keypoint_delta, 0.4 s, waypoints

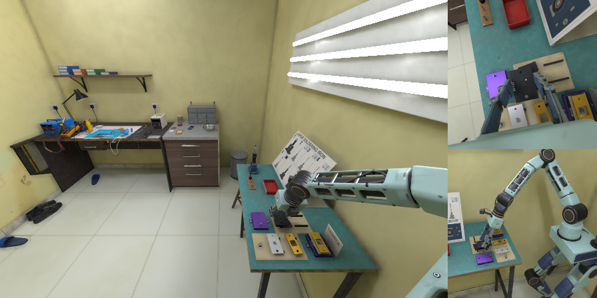R 249 580 517, 1 91 42, 100 -1 0, 57. Base. Camera 1452, 0 45 89, 100 0 0

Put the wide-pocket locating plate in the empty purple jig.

R424502493505500499494501500 B500500500
